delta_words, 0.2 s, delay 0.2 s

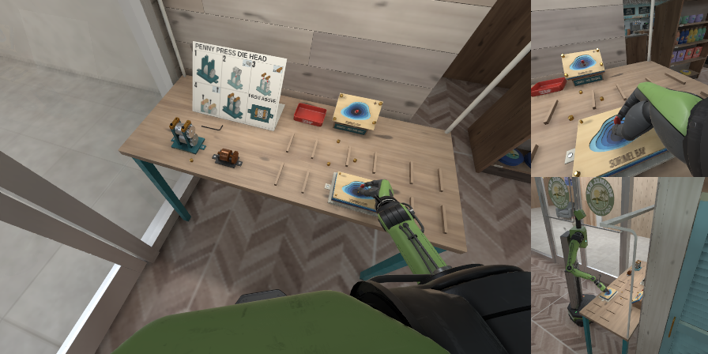R 351 716 404, -38 77 51, 78 -3 62, 1, tips 15 36 124, 16 58 125, 7 45 63, -10 43 56. Base. Head -8 58. Camera 782, 0 85 53, 100 0 0

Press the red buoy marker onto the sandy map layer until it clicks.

R right 1 down 12 away 2 tipaway 0 close 1t501511496i502490496m500500501r500500500
